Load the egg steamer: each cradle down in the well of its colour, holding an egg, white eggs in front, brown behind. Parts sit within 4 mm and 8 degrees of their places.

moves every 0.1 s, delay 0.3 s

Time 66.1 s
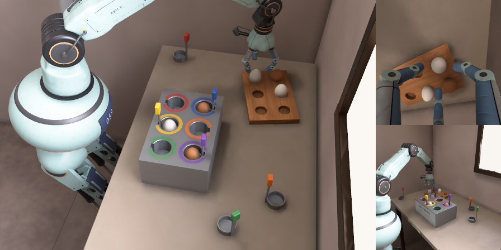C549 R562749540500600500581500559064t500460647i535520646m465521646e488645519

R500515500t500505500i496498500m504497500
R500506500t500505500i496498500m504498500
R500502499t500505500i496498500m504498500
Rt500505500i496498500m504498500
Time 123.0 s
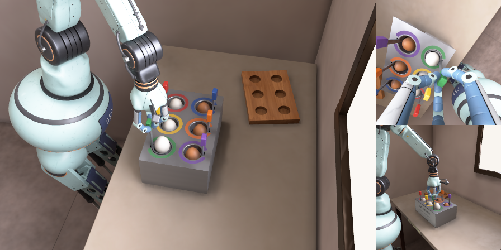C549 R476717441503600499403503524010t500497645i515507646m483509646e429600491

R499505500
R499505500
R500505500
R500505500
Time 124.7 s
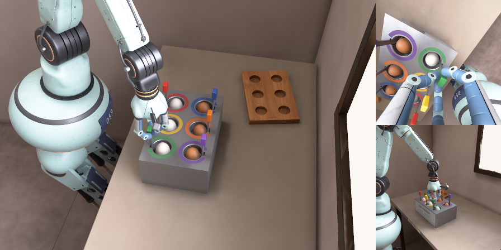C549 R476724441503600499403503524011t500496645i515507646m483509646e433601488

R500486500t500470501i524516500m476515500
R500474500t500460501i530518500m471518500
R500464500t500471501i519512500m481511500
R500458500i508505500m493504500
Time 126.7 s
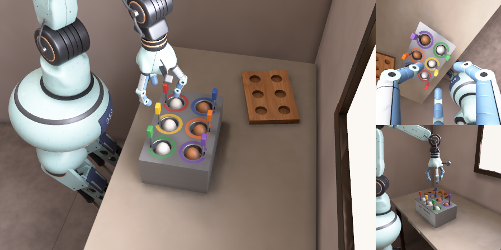C549 R484688445503600499401503514066t500460647i536521647m464521647e421598499

R528520512500465500500t500508498i493496498m507496498
R526522511500466500500t500511497i487493496m513492496
R523525510500472500500t500502499i497498499m503498499
R521527509500477500500t500506499i492496498m508496498
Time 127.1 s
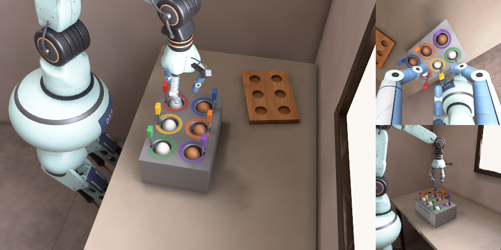C549 R497694450501600500404501472049t500468646i528516646m472516646e429600494

R518530508500483500500t500494503i506504503m494504503
R515531506500489499500t500495502
R511533505500494499500
R507532504500497499500
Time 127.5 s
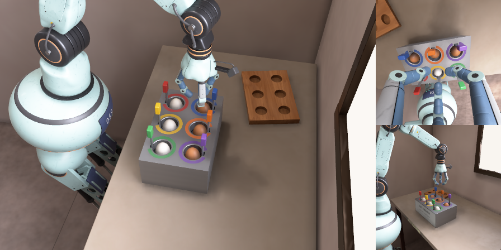C549 R508705455499600500425499433033t500474644i521512644m479512644e440603490

R503527502
R501518500i501500500
R500509500500500500500
hold
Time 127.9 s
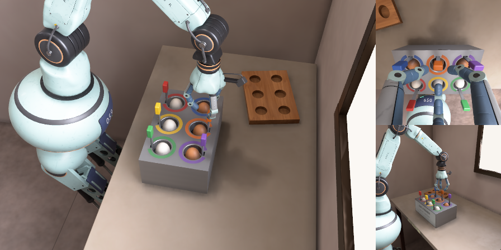C549 R513719457500600500434500425044t500470646i525515646m474515647e449607487

hold
hold
R500500501t500505500i496498500m505497500
R501499501501500500500
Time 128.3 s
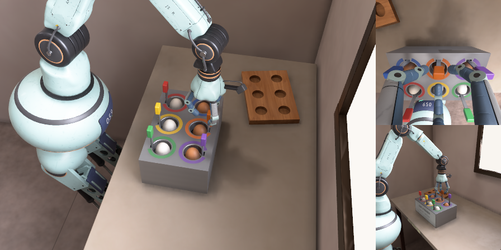C549 R514724457500600500434500425045t500469646i526515647m474515647e451609486

Rt500505500i496498500
Rt500505500i496497500m505497500
Rt500505500i496497500m505497500
Rt500505500i496497500m505497500
Rt500505500i496498500m505497500
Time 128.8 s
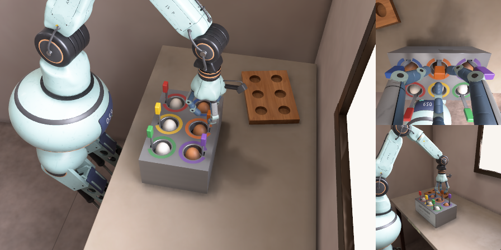C549 R514723458500600500434500425036t500474646i523513647m478513647e451609486

Rt500505500i495498500m505497500
Rt500500501i499500500m505497500
Rt500499500m505497500
Rm505497499
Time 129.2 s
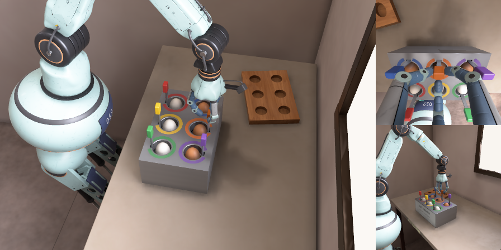C549 R514723458500600500434500425025t500480647i519511647m484510647e451609486

Ri500499499m505497499
Rm505497500
hold
Rm504498500
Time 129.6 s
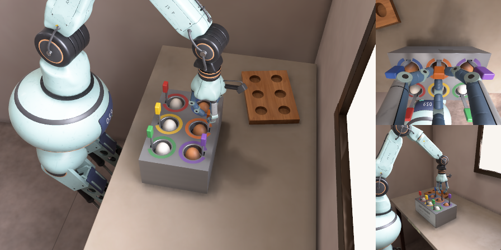C549 R514723458500600500434500425021t500480647i519511647m488507647e451609486

Rt500504498i495497498m504498497
Rt500511495i488493494m511494492
Rt500513495i485491493m512493491
hold
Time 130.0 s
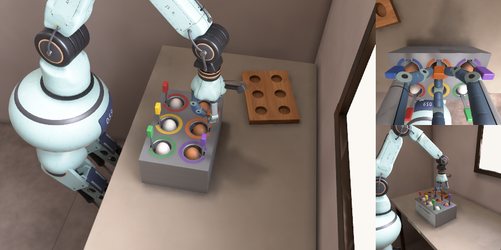C549 R514723458500600501434500425017t500480647i519511647m494504647e451609486

hold
Rt500511495i487490493m511493492
Rm512493492
Ri486490492
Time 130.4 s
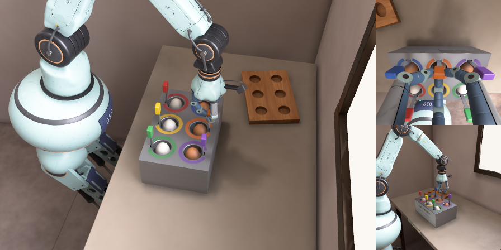C549 R514723458500600501434500425012t500482646i517511646m496503645e451609486

Rt500512494m512493491
Ri485489491
Rm513492491
Rt500513494i484489491
R500497500m513492490
R500494500t500513493i484488490m514492490
R500489500i483488490
R500485500t500514493i483487490
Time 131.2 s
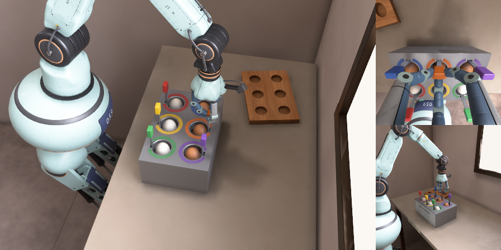C549 R514723458500600501434500425012t500483646i516511646m496503645e451609486

R500482500i482487489m515491489
R500481500
R500482500
R500485500
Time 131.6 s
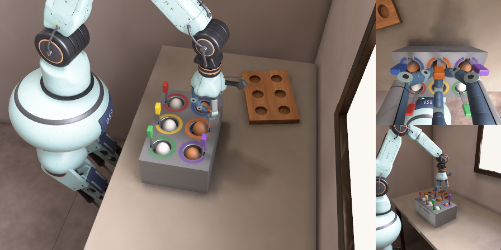C549 R514719458500600500434500425012t500483646i516511646m496503645e449608487

R500490500
R500494500
R500497500
hold
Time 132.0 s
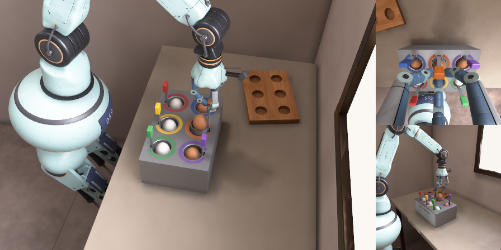C549 R514712458500600500434500425011t500483646i516511646m496503645e446606488

hold
hold
R498500500500501500500
R497501500500502500500
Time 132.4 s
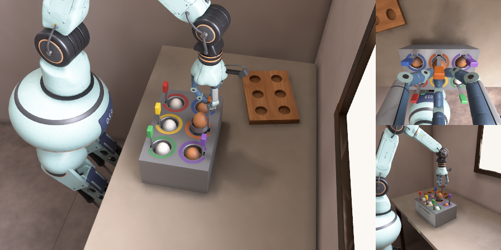C549 R514710458500600500434500425011t500483646i516511646m496503645e445606489

R497502500
R499504500i482486489m514492490
R500505500
R500506500
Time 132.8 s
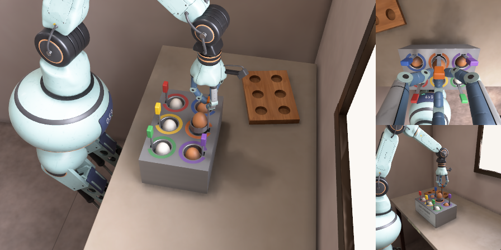C549 R513710458500600500433500426011t500483646i516511646m496503645e445605489

R500505500
R500505501
R499505501
R499505500
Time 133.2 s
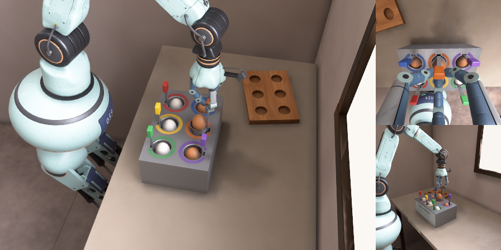C549 R513713458500600500433500426011t500483646i516511646m496503645e445606488

R500505500
R500506500
R500506500
R500505500
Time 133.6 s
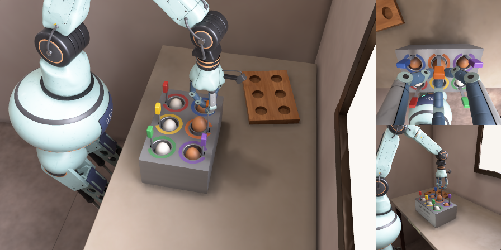C549 R513715458500600500433500426011t500483646i516511646m496503645e446606488

R500504500
R499505500t500515493i482485489m514492491
R499505500
R500505500
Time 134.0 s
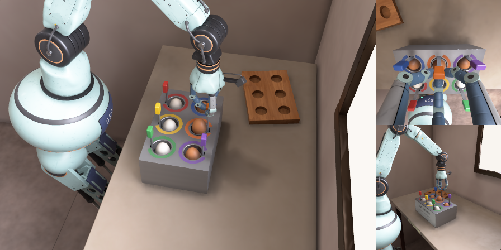C549 R513717458500600500433500426011t500483646i516511646m496503645e448607487

R500505500
R500505501
R500505501
R500505500
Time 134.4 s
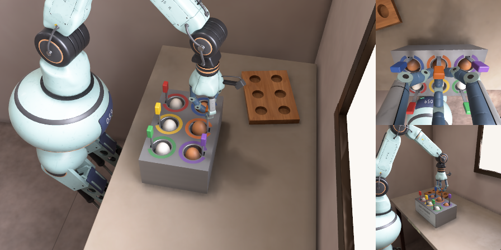C549 R513720458500600500433500426011t500483646i516510646m496502645e449607487

R500505500
R499505500
hold
R500501500
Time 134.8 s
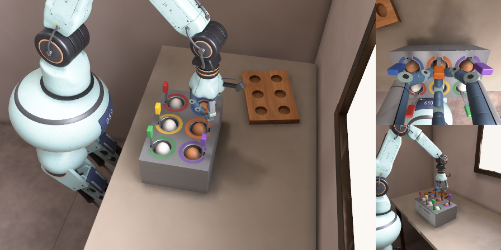C549 R513722458500600501433500426011t500482646i517510646m497502645e450608487

R500500500t500515492i482486488m512493491
hold
hold
hold
hold
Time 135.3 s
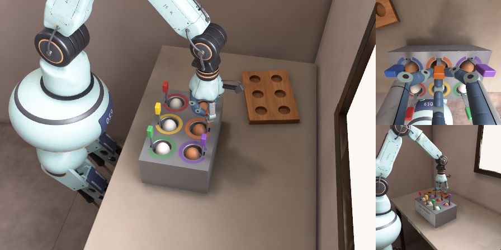C549 R513723458500600500433500426011t500482646i517510646m497502645e450608486

hold
Rt500508497i490492495m506497496
R500501500t500500501i499500500m501500500
Rt500498500i502501500m498501500
R500499500t500496500i503502500m496502500
R500493500t500490499i509505500m484509500
R500486500t500476499i521511500m471516501
R500475500t500468500i528516500m464521501
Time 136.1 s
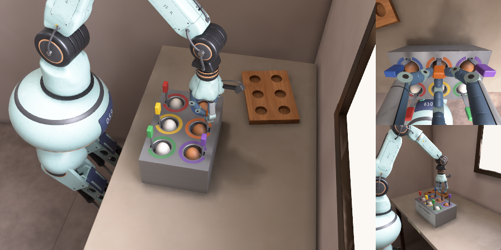C549 R513723458500600500433500426014t500481647i518511646m496503645e450608486

R500465500t500477500i521512500m471517501
R500458500i511506500
R500457500
R501460500m497502500
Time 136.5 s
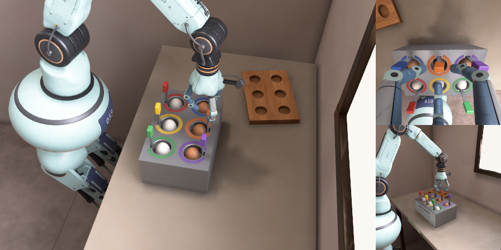C549 R513717458500600500433500426060t500459646i535520647m472516646e447607488

R501466500
R501475500
R500486499
R500494499
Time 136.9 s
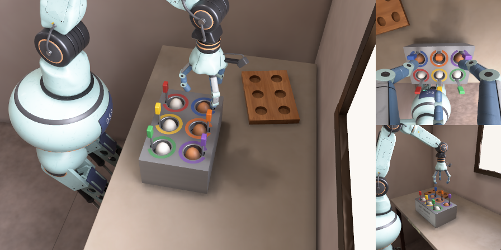C549 R513699458500600500433500426089t500447646i546526647m455526647e440603491

hold
hold
hold
hold
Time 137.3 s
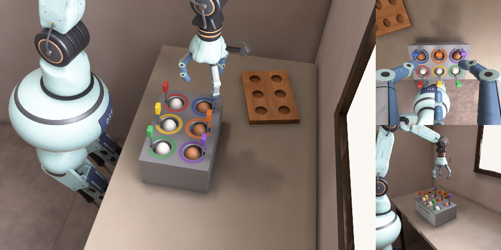C549 R513692458500600500433500426089t500447646i546526647m455526647e438603492

hold
hold
hold
hold
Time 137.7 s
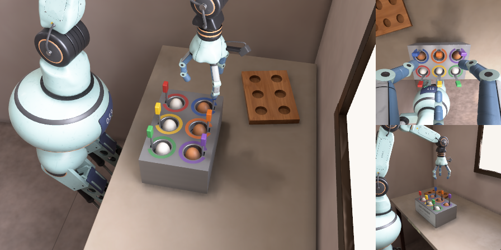C549 R513692458500600500433500426089t500447646i546526647m455526647e438603492

hold
hold
hold
hold
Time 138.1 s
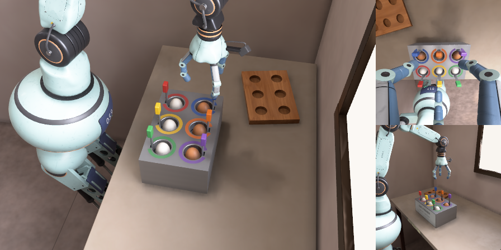C549 R513692458500600500433500426089t500447646i546526647m455526647e438603492

done
